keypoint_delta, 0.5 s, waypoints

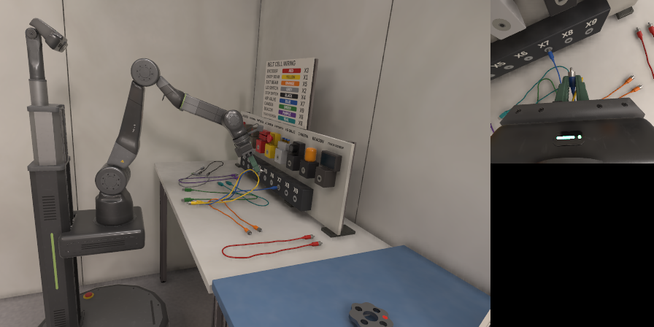R 70 336 1230, 51 86 2, 5 -1 -100, 12. Base. Camera 1328, 2 25 97, 100 -7 0

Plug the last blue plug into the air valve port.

R543462564486499527497500554 B500500500
